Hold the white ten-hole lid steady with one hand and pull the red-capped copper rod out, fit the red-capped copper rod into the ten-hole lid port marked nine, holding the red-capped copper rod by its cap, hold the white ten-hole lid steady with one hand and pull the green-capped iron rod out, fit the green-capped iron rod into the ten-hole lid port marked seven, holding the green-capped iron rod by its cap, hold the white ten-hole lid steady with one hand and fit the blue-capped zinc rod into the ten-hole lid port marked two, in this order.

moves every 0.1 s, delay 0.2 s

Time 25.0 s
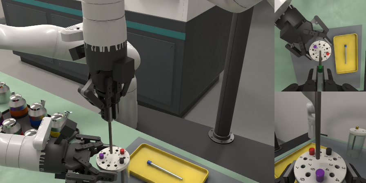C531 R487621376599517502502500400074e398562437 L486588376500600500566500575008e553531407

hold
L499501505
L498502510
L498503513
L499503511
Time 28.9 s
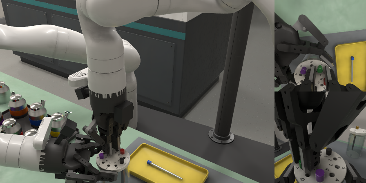C531 R487621376599517502502500400074e398562437 L485613381500600500566500575017e553535420

L519492519491497489500
L522503526489498486500
L523509523489497486500
L524517521489496486500
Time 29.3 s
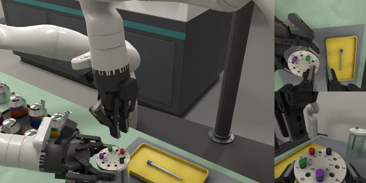C531 R487621376599517502502500400074e398562437 L490606387511599491563500577024e554535423

L523526521489497486500
L521537516490497488500
L518542511492498490500e493532526
L513539506495498493500e493529520
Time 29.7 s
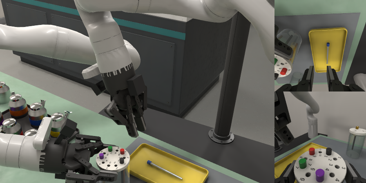C531 R487621376598517502502500400074e398562437 L500615397532592477559500580024e551545434

L509531505497499495500e496521514
L504516501498500498500
L501506501
L500500500500500500500
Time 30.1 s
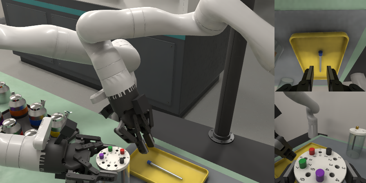C531 R487621376599517502502500400074e398562437 L505630399541587472557500582024e548556443

L500500500
L500501500
L501508499
L502515498
L503516497
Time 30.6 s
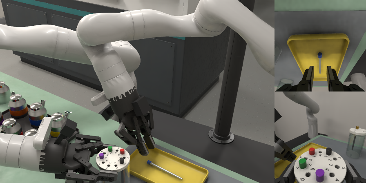C531 R487621376598517502502500400074e398562437 L505631399541587471558500582024e548557444

L502513497
L502511498
L502509499
hold
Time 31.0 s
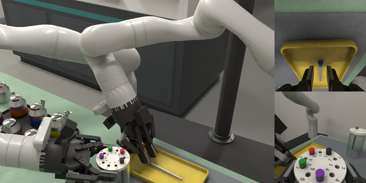C531 R487621376598517502502500400074e398562437 L506637398541587471558500582024e548559445

L500501500
hold
hold
L500500500500499500476
hold
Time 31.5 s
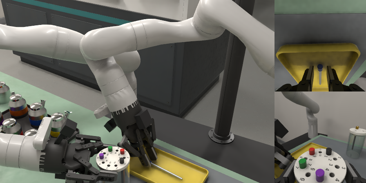C531 R487621376598517502502500400074e398562437 L507639398541587471558500582024e548560446

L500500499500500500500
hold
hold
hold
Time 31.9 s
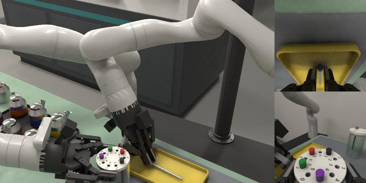C531 R487621376598517502502500400074e398562437 L507639398541587471557500582009e548560446

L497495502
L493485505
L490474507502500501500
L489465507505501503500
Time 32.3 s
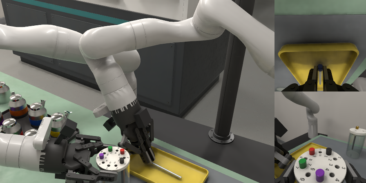C531 R487621376598517502502500400074e398562437 L506637399541587471557500582008e548560445

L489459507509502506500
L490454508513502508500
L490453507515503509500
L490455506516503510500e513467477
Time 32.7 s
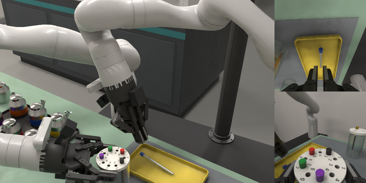C531 R487621376598517502502500400074e398562437 L501621402534591479559496580004e549552439

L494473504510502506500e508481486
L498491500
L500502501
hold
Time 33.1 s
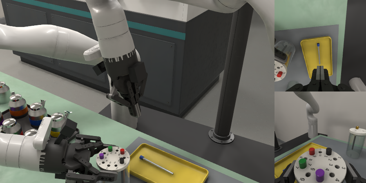C531 R487621376598517502502500400074e398562437 L498606404523597494563490577000e554538431

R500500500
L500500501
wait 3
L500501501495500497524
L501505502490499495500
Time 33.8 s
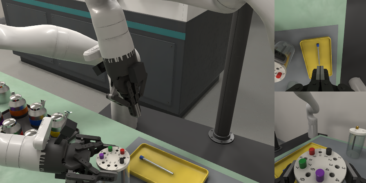C531 R487621376598517502502500400074e398562437 L498606404523597494563490577000e554538430

L502518503488498494500
L502530500488498493500
L503540499491499494500
L504543499494500497500
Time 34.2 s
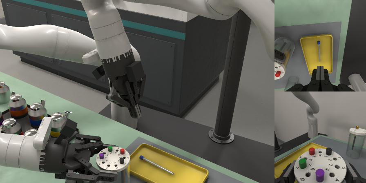C531 R487621376598517502502500400074e398562437 L498609405529594483561495579000e551544434

L504537498496500498500
L503530498497500499500
L501515499498500500500
hold
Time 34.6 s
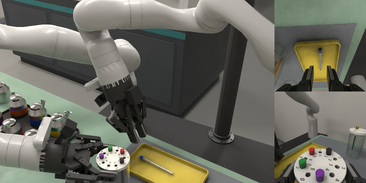C531 R487621376598517502502500400074e398562437 L500627404536590474560499580024e548555440

L500500500
hold
L500501500
L501507499500499500500
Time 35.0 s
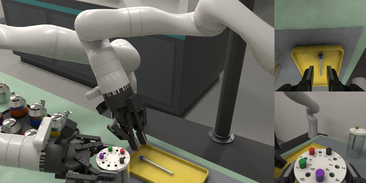C531 R487621376598517502502500400074e398562437 L500631404536589473560500580024e548557442

L503514498500498500500e499507505
L504516497
L503513498500499500500
L502511498
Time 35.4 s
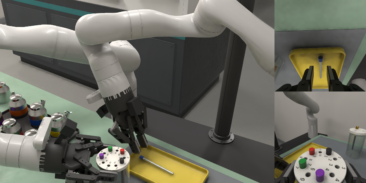C531 R487621376598517502502500400074e398562437 L501634403537589473559500581024e547558443

L502510499
hold
L500501500
hold
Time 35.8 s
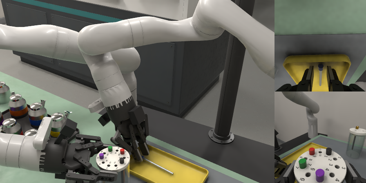C531 R487621376598517502502500400074e398562437 L502639402537589473558500581024e547560445

hold
L500500500500500500476
hold
hold
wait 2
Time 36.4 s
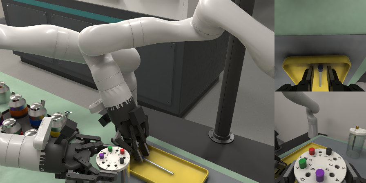C531 R487621376598517502502500400074e398562437 L502639402537589473558500581024e547560445

hold
L499498500
L496490503
L492481506502500501500
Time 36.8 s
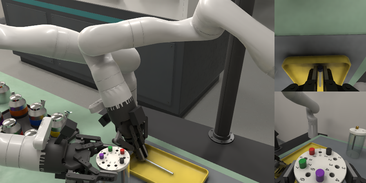C531 R487621376598517502502500400074e398562437 L502639402537589473558500581009e547560445

L490474507506501503500
L490471506511502505500
L491473504515503508500
L494477503516504509500
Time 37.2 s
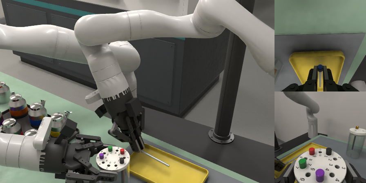C531 R487621376598517502502500400074e398562437 L499632405535591476559498581009e547556441

L495479502516504509500
L494477502516504509500e514471483
L494478502516504510500
L495478503516504510500
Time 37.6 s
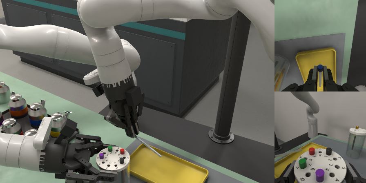C531 R487621376598517502502500400074e398562437 L496621406522597496564488576009e553542434

L495478502515504510500
L495478502515504511500
L495478501515504511500
L495478499515504511500
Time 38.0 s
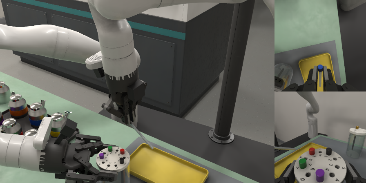C531 R487621376598517502502500400074e398562437 L493611407507598518571482568009e559530425

L495479497515504511500
L495479494515503511500
L495480491514503512500e505491476
L495481488514503512500
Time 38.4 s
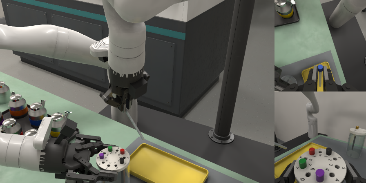C531 R487621376598517502502500400074e398562437 L491602407492592539579481559009e565522415

L495482483514503512500
L495482477514503513500
L496485469514503513500
L496488460514503513500
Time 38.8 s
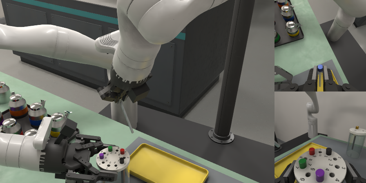C531 R487621376598517502502500400074e398562437 L489593401478579558585486551009e567518403

L497490453514502513500
L497491453514502512500e491515444
L497497458512502511500e497515443
L498505466509501509500e501514450
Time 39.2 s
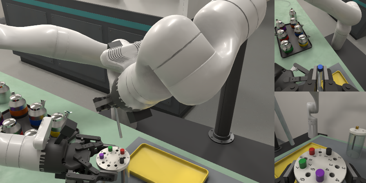C531 R487621376598517502502500400074e398562438 L488587385467560572589494545009e564521385

L499512482506500505500e502509468
L499515494e500505486
L500511500
hold
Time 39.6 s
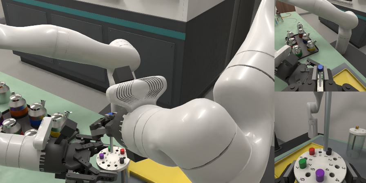C531 R487621376598517502502500400074e398562438 L487588370461545580590500543009e564527364

hold
hold
hold
hold
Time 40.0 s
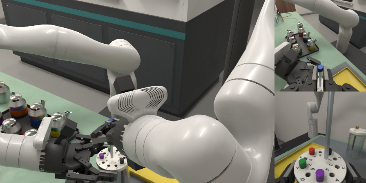C531 R487621376598517502502500400074e398562437 L487591370461545580590500544009e564527363

hold
L503502493499500499500
L506504488498500499500
L505504489498500499500
L501503497
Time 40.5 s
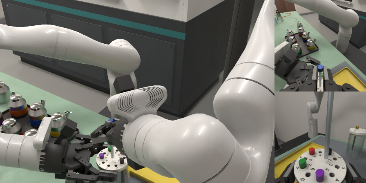C531 R487621376598517502502500400074e398562437 L488591370462546580590500543009e564527363

L499503500
L500505500
L500506501
L500506500
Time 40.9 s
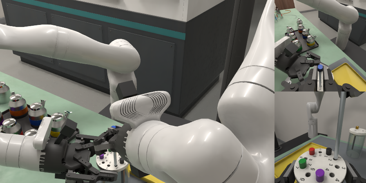C531 R487621376598517502502500400074e398562437 L489593367462548579590500543009e564528362

L500504500
hold
hold
hold
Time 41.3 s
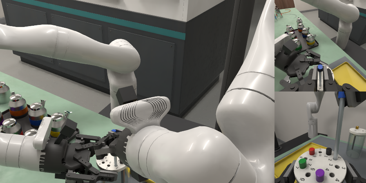C531 R487621376598517502502500400074e398562437 L489595367462548579590500543009e564528362

L500509500
L500518500
L500519500
L500513500
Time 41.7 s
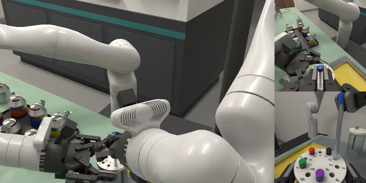C531 R487621376598517502502500400074e398562437 L489598367462548579590500543009e563529362

L500511500
L500514500
L500519500
L500522500
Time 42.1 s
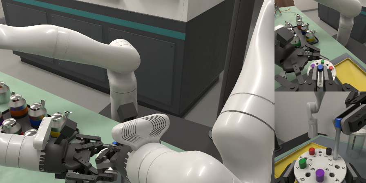C531 R487621376598517502502500400074e398562437 L489603367462547579590500543009e561531361

L500523500
L500517500
L500509500
hold
